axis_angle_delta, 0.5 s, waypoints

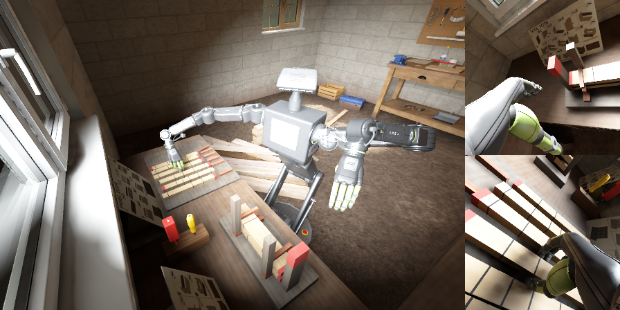R 468 -508 38, 0 0 -100, 26 97 0, 38, tips 15 21 125, 24 73 125, 6 73 125, -10 40 66, -22 39 59. L 386 381 361, 0 0 -100, -97 -26 0, 96, tips 15 12 123, 21 -106 124, 4 -106 125, -13 -107 122, -28 -104 102. Base. Camera 976 489 896, -57 -57 -59, -69 72 -3

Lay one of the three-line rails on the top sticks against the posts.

right position: 0.0 -0.1 -0.1; rotation: -0.89 -0.27 -0.36 0.4; gripper: 4.1; thumb: -0.1 -0.3 0.0; index: 0.0 0.1 0.0; middle: 0.0 0.0 0.0; ring: 0.0 0.0 -0.2; little: 0.0 0.0 0.0
left position: 0.0 0.0 0.0; rotation: 0.42 0.08 -0.90 0.4
base: 0.0 0.0 0.0
